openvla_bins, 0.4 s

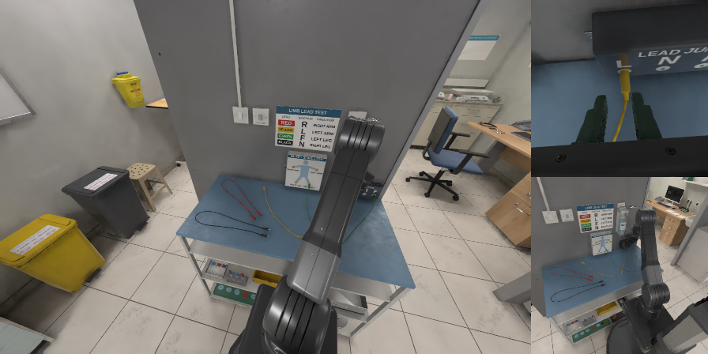R 448 83 977, 13 34 93, 97 13 -18, 27. Base. Camera 737, 0 -80 -60

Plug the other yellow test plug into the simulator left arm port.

66 138 97 99 112 123 62 128 128 128
